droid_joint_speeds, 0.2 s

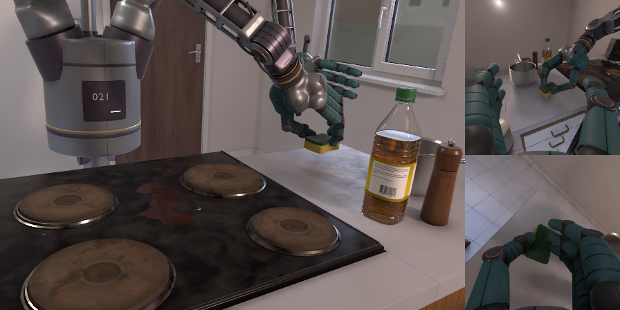R joints -23 86 3 44 30 50 -37, 761 467 80, -13 70 -70, 77 51 37, 31, tips 0 -33 232, 37 26 235, 0 26 235, -37 31 235. L joints 68 43 5 109 90 74 -79, 623 568 200, 93 -36 -7, -36 -93 3, 202, tips 0 120 232, 37 -117 234, 0 -117 234, -37 -117 234. Torso joints 238. Camera 1601 -363 371, -80 51 -31, 52 85 6

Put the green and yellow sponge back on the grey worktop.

[0.03, 0.22, 0.02, -0.18, -0.02, -0.02, -0.05, 0.86, 0.000, 0.000, 0.000, 0.000, 0.000, 0.000, 0.000, 0.000, 0.000, 0.000, 0.000, 0.000, 0.00, 0.00, 0.00, 0.01, 0.00, 0.00, 0.00, 0.00, 0.000, 0.000, 0.000, 0.000, 0.000, 0.000, 0.000, 0.000, 0.000, 0.000, 0.000, 0.000, 0.000]
